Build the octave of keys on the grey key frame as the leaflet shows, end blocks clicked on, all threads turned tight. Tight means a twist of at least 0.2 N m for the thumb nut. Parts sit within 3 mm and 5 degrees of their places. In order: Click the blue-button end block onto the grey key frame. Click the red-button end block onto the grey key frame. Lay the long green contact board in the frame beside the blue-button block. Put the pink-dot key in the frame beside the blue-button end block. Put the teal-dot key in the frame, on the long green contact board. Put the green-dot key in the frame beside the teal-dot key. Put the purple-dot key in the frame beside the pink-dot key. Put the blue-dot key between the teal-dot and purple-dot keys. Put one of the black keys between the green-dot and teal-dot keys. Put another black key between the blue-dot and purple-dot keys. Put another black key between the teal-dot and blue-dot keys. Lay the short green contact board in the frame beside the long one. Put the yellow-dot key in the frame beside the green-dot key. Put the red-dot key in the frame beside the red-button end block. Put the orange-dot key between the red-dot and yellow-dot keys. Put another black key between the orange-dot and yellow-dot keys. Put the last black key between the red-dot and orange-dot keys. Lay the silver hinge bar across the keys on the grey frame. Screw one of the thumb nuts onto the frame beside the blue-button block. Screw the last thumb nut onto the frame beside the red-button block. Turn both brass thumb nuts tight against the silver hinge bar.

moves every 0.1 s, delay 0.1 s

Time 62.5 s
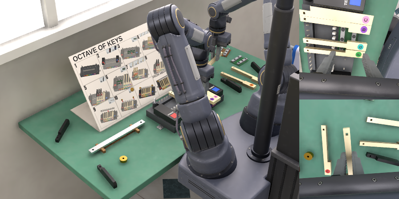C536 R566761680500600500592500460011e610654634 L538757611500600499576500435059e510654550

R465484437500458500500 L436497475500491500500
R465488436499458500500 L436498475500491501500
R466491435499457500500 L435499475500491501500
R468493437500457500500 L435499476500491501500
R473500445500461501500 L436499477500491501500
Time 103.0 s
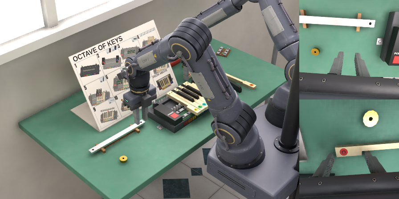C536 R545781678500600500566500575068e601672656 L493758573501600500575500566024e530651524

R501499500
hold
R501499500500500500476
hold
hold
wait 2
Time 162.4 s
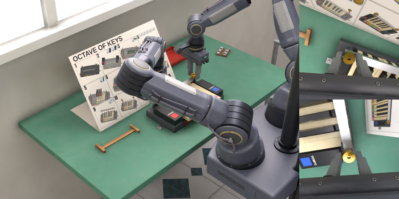C536 R545764653500600500428500569031e610662648 L505765613500600500541501591031e491688538

R501500500500442500500 L501499499500442501500
R501499500500444500500 L501499499500443500500e508488503
R501499500501444500500 L501499500501443500500
R500499499500442500500 L500499500501442501500e508488503
R500500499500442500500 L501498499500443501500
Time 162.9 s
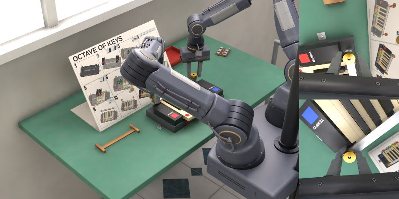C536 R545764653500600500407500463031e613667657 L505765613500600500433500574031e497679540

R500500500500445500469 L501500499500446500469e514482507
R501500499500461500500e504511512 L501499500500460500500e516482508
R501499499500483500500 L501498500500482500500
R501499499500496500500
R501499500
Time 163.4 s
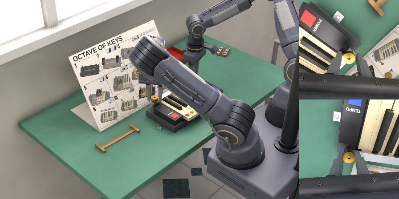C536 R544765653500600500450500413024e614671661 L505765613500600499401500517025e502673542

L500500499
R501499500500501500500
R501499500500517500500 L500500499500516500500
R501500500500540500500 L500500499500539500500
R502500500500554500500 L500500499500554500500e489513496
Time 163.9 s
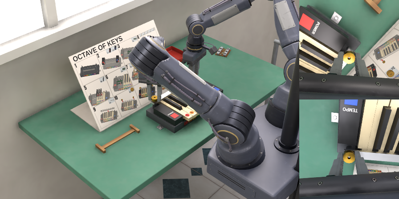C536 R544765653500600500430500429024e614669660 L505765613500600499409500541024e501674542

R502500500500558500500 L500500499500558500500
R502500500500557500500 L500500500500557500500e489515496
R502500500500558500500 L500500500500558500500
R502500500500559500500 L500500500500558500500e489516497
R502500500500558500500 L500500500500558500500
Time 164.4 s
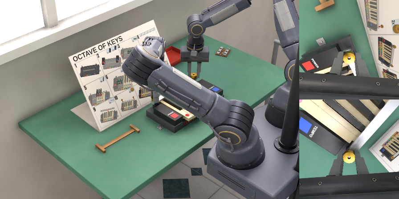C536 R545765653500600500403500525024e611664653 L505765613500600500490500599024e496681540

R501500500500558500500 L500500500500558500500e489517497
R501500500500557500500 L500500500500557500500
R501500499500557500500 L500500500500558500500e490518498
R501500499500558500500 L500500500499558500500
R501500499500557500500 L500500500499557500500e492516500
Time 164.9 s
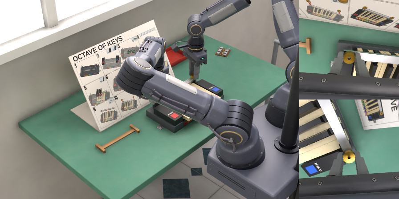C536 R545765653500600500473500596024e608660645 L505765613500600500581500558024e491689538

R501500500500558500500 L500500500500558500500
R501500500500557500500 L500500500500557500500e493516500
R501500500500558500500 L500500500500558500500
R501500500500558500500 L500500500500558500500e494516501
R501500500500558500500 L500500500499559500500
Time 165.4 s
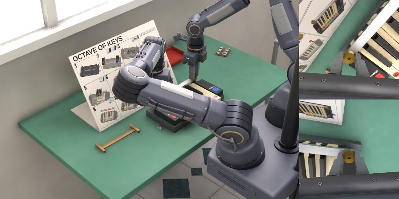C536 R545765652500600500570500571024e604657637 L505765613500600500591500459024e488696537

R501500500500558500500 L500500500499558500500e494517502
R501500500500558500500 L501500500499558500500
R501500500500558500500 L501500500500558500500e495516501
R501500500500557500500 L501500500499558500500
R501500500500558500500 L501500500499559500500e496514502
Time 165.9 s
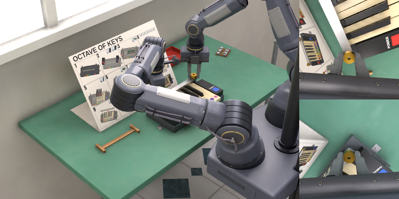C536 R544765652500600500599500485024e601656630 L505765613500600500520500402024e486702538

R501500500500558500500 L501500500500558500500
R501500500500558500500 L501500500499558500500e497512502
R501500500500558500500 L501500500499558500500
R501500500500557500500 L501500500500557500500e498511503
R501500500500558500500 L500500499500558500500
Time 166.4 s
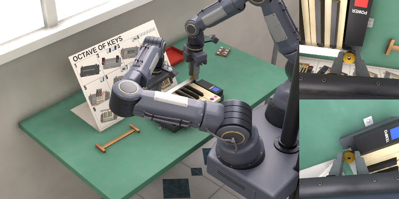C536 R544765652500600500527500404024e594656617 L505765613500600500419500441024e484709538

R501500500500551500500 L500500499500552500500e498511501
R501500500500542500500 L500500499499543500500
R502500500500537500500e488507482 L500500499499537500500e498517503
R502500500500529500500 L500500499500528500500e497528506
Re492505490 L500500499500514500500
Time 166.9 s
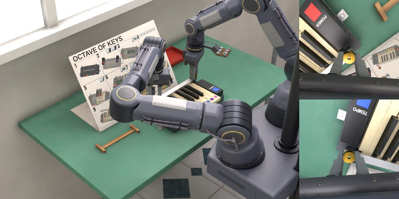C536 R544765653500600500453500412024e588659608 L505765613500600500401500513024e483717539

R501500500500503500500
hold
hold
R501500500500500500510 L500500499500500500510
R501500500500500500507 L500500499500500500507
hold
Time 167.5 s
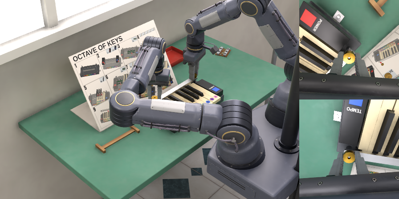C536 R544765653500600500450500413024e587659606 L505765613500600500401500517024e483719539

L500500499500499500500
hold
hold
R502499500500487500500 L502499500500488500500
R501499500500465500500 L502499500500465500500e502484499
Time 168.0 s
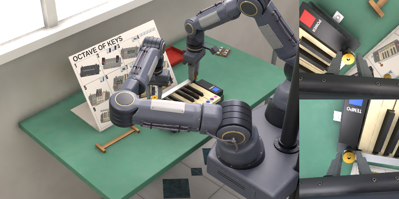C536 R544765653500600500456500410031e588659607 L504765613500600500401500511031e483718539

R501499500500449500500 L502499500500448500500
R501499499500444500500 L501499501500444500500
R501499499500443500500 L501499501500444500500e502490501
R501499500500443500500 L501499500500443500500e501494500
R501499500500443500500 L501499499500443501500
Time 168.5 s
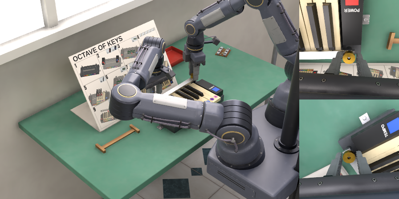C536 R544765653500600500551500414031e594656618 L505765613500600500436500423031e484711538

R501500499500442500500 L501499499500441501500e502490500
R502500499500444500500 L502499500500443500500
R502500500500442500500 L501500500500441500500e502492500
R501499500500442500500 L501500500500441500500
R501499500500443500500 L501499500500443500500e503490500
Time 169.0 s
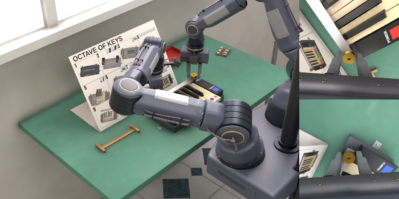C536 R545765653500600501600500491031e599656626 L505765613500600500526500403031e485706538

R501499500500443500500 L501498500500443500500
R502500500500442500500 L501499500500442500500e503490501
R502499499500442499500 L501499500500442500500
R501499499500442499500 L501500500500442500500e504489501
R500499500500443500500 L501499500500443500500
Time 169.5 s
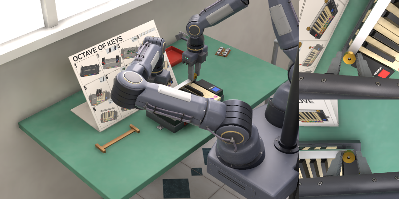C536 R545765652500600500548499588031e604658637 L505765613500600500599500485031e487698538

R501500500500444500500 L500499499500443500500e505488501
R502500500500443500500 L501498500500443501500
R501500500500442500500 L501499499500442500500e505488502
R501499500500442500500 L501499500500441500500
R501499500500442500500 L500500499500442500500e506488503
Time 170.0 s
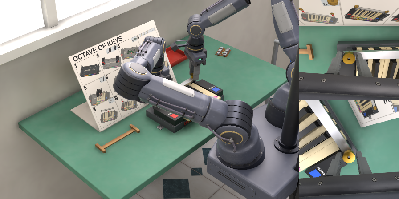C536 R545765653500600500458500591031e608660644 L505765613500600500571500570031e489692538

R501500500500442500500 L501499499500442500500e506488502
R500500500500441500500 L501499499501442500500
R500499499500442500500 L501499500500442501500e508487503
R501499499500443500500 L501499500500442501500
R501500500500443500500 L501499500500442500500e508488503
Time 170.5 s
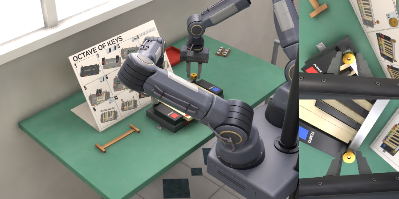C536 R545765653500600500400500498031e612665653 L505765613500600499464500593031e494684540

R501500500500443500500 L501499499500443500500
R501500500500447500500 L501500499500448500500e507489503
R500499499500456500500 L501499499501456501500
R500499499500463500500 L501499499500463500500
R501499499500469500469 L501499500500469500469e516480509
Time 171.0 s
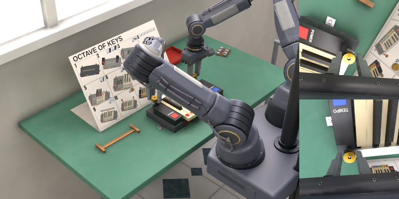C536 R544765653500600500432500426031e613668658 L505765613500600500408500538031e498678541

R501499500500482501500 L501499500500482500500
hold
R500500499500499500500 L500500499500499500500
L500500499
hold
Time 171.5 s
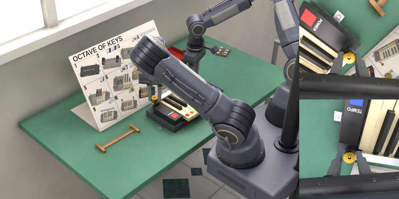C536 R544765653500600500451500413031e614670660 L505765613500600499401500516024e502673543

R501499500
hold
hold
hold
R501499500501507500500 L500500499500507500500
R501499500501528500500 L500500499500528500500
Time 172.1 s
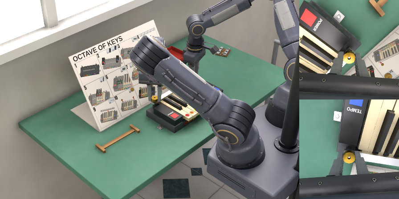C536 R544765653500600500450500413024e614670660 L505765613500600500401500517024e502673543

R501499500500548500500 L500500499500548500500
R502500500500557500500 L500500499500557500500e489513496
R502500500500557500500 L500500499500557500500
R502500500500557500500 L499500499500558500500e489516496
R502500500500557500500 L499500499500558500500
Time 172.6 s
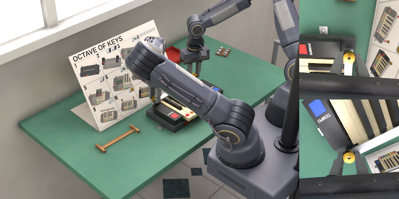C536 R544765653500600500404500473024e612666655 L505765613500600500441500581024e499677541

R502500500500558500500 L499500499500559500500e489517496
R502500500500558500500 L499500500500558500500
R502500500500558500500 L499500500500558500500e489517498
R501500500500558500500 L499500500500559500500
R501500499500557500500 L499500500500558500500e490518498
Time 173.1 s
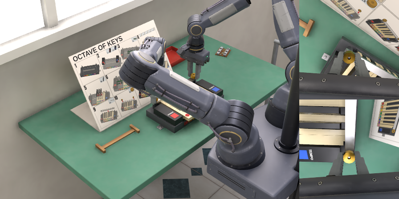C536 R545765653500600500436500577024e608661646 L505765613500600500549500587024e493686539

R501500499500558500500 L499500500500559500500
R501500499500557500500 L500500501499558500500e492516500
R501500499500557500500 L500500501499558500500
R501500500500558500500 L500500501500559500500e492517500
R501500500500557500500 L500501501500558500500
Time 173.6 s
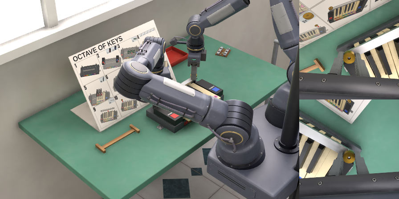C536 R545765653500600500525500597024e605658640 L505765613500600499599500511024e490692538

R501500500500557500500 L500501501500558500500e493517500
R501500500500557500500 L501501501500558500500
R501500500500559500500 L501501501500559499500e494517500
R501500500500557500500 L501501500500558499500
R501500500500557500500 L501501500500558500500e495516500
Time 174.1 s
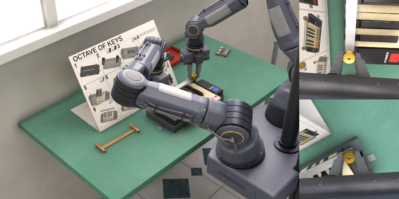C536 R545765652500600500596500527024e601656631 L505765613500600500559500419024e487699538

R501500500500558500500 L501501500500560500500
R501500500500557500500 L501501500500558500500e496515502
R501500500501558500500 L501501500500559500500
R501500500501557500500 L501501500500558500500e497513502
R501500500500558500500 L501501499499559500500
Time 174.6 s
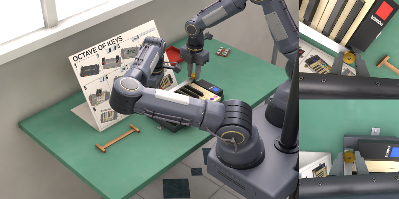C536 R544765652500600500565500424024e594656619 L505765613500600500451500413024e484707538

R501500500500558500500 L501501499499559500500e497514502
R501500500500557500500 L501501499499559500500
R501500500500558500500 L501501499499559500500e498512503
R501500500500551500500e484509477 L500501499499552500500e497520503
R501500500500530500500 L500501499500530500500
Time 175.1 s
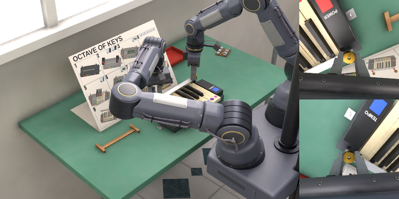C536 R544765653500600500467500406024e588659607 L505765613500600500400500498024e483713539

L500501499500512500500
hold
hold
R502500500500520500500e486511480
R502500500500536500500e475522464
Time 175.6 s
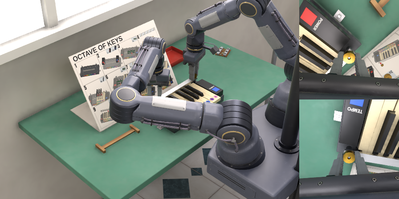C536 R544765653500600500452500412024e587660606 L505765613500600500401500515024e483715539

R501500500501530500500
hold
hold
hold
hold
hold
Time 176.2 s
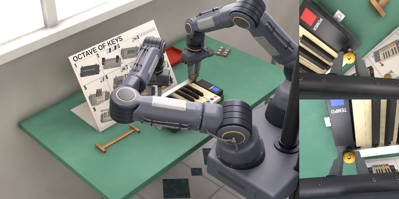C536 R544765653499600500426500433024e581665596 L505765613500600500401500515024e483715539

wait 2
R502501500500513499500e484518483
R503501501499524499500e466545461
R502501501500521500500e467548462
R501500501
R501501501501504500500
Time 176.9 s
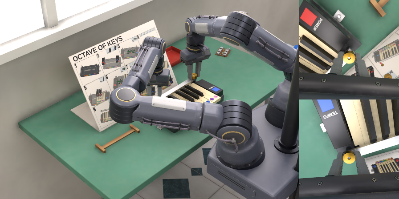C536 R544765652500600499413499451026e571679584 L505765613500600500401500515024e483715539

hold
hold
L500501499499500500510
L500501499499500501507
hold
hold
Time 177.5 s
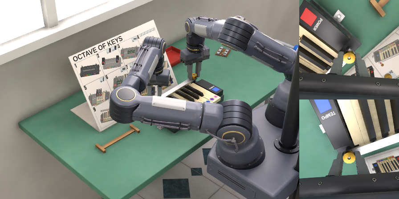C536 R544765653500600500412500453025e571679584 L505765613500600500401500515026e483715539

L501499500500500500500
L502498500500485500500e500502501
L502499500500464500500
L502499500500451500500e501494500
L501499500500447501469
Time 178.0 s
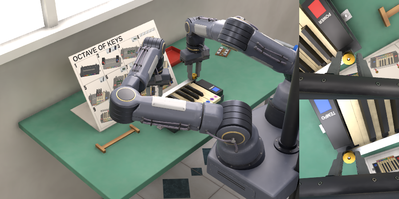C536 R544765653500600500412500453025e571679584 L505766613500600499402500482031e483715539

L501499500500461501500e501495501
hold
L500499500500510500500
L500500500500531500500
L500500500500531500500e499506500
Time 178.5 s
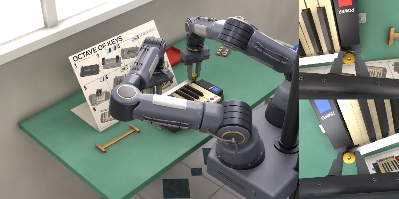C536 R544765653500600500412500453025e571679584 L505765613500600500409500458024e483713539

L500500500500518500500
hold
hold
R501500501500500500510 L500499499500503500510
R501500501500500500508
hold
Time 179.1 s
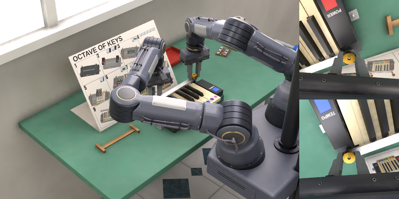C536 R544765653500600500412500453025e571679584 L505765613500600500404500471024e483714539

hold
hold
R501492499e499502496 L502490500
R502483499e500502493 L502478499500500501500
R501482501501504499500e490521487 L498472489500493501500
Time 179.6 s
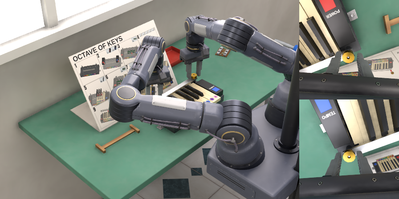C536 R544763653500600500412500453033e571680584 L504763613500600500404500472034e483713538

R499487502501509499500e475554482 L494473476500483500500
R500492502501503499500e476554487 L489476463500475499500e508468459
R508495504500491501500e490522499 L488480458500471500500
R522491508499479502500e502491506 L491484463500475500500
R534486511499471502500e508477510 L495489475500483500500
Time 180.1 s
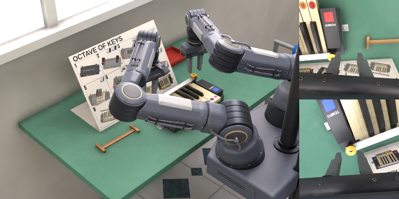C536 R548757655500600501416500446033e564693578 L499750596500600500423500436034e488699519

R538483511499471501500e511473510 L497494486499490500500
R538483509500475500500e511476508
R531485507500482499500
R523488504501488499500
R513494502501494499500
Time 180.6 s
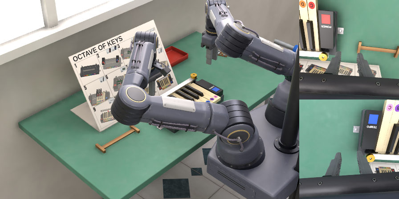C536 R564749659499600500443500418033e570682582 L498748592500600500429500430034e489697515

hold
hold
hold
hold
hold
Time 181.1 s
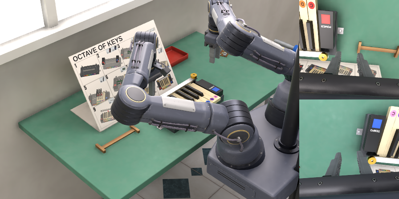C536 R565749659500600501445500417033e570681581 L498749592500600500429500430034e489697515

L502499500
hold
hold
hold
hold
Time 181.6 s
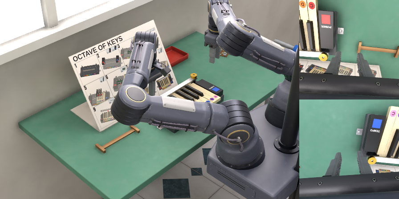C536 R565749659500600501445500417033e570681581 L498748592500600500429500430034e489697515

done
